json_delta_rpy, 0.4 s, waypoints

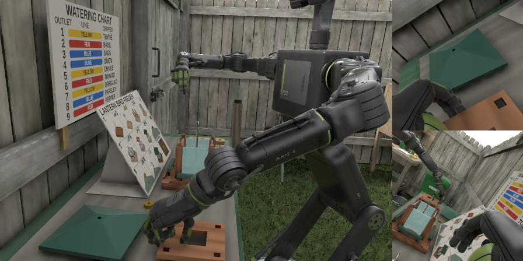R 406 -368 1094, 7 47 -88, 35 81 46, 26, tips 15 26 124, 24 67 125, 6 67 125, -10 40 66, -21 39 60. L 606 376 872, -5 -15 -99, -94 33 0, 34, tips 15 -21 124, 24 -70 125, 7 -71 125, -10 -41 57, -22 -42 52. Base. Camera 722 936 1271, -27 -93 -26, -96 27 4

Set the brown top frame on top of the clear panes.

{"right": {"position": {"x": -0.4, "y": -0.2, "z": 0.1}, "thumb": {"thumb_x": 0.0, "thumb_y": -0.7, "thumb_z": 0.0}, "index": {"index_x": 0.0, "index_y": 0.5, "index_z": 0.0}, "middle": {"middle_x": 0.0, "middle_y": 0.1, "middle_z": 0.0}, "ring": {"ring_x": 0.0, "ring_y": 0.2, "ring_z": 0.1}, "little": {"little_x": 0.3, "little_y": 0.0, "little_z": 0.0}}, "left": {"position": {"x": -0.9, "y": -0.1, "z": 91.9}, "rotation": {"roll": 0.0, "pitch": 0.1, "yaw": 0.0}, "grip": 0.20, "thumb": {"thumb_x": 2.9, "thumb_y": -27.0, "thumb_z": -7.3}, "index": {"index_x": -2.5, "index_y": 13.4, "index_z": -3.0}, "middle": {"middle_x": -0.2, "middle_y": 12.6, "middle_z": -4.1}, "ring": {"ring_x": -0.2, "ring_y": -1.1, "ring_z": -1.2}, "little": {"little_x": 0.1, "little_y": -0.3, "little_z": -0.8}}, "base": {"forward": 0.1, "left": 0.2, "turn_left": 0.0}}
